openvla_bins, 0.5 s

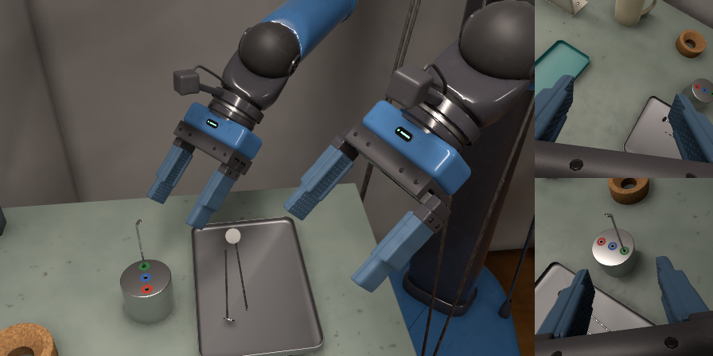R -111 34 739, -51 86 -3, -74 -42 52, 62. L 59 53 530, -66 75 10, -52 -54 66, 94. Camera 1453, 0 -78 -63

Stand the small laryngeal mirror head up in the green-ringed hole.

158 75 128 131 130 126 255 128 128 128 128 128 128 255
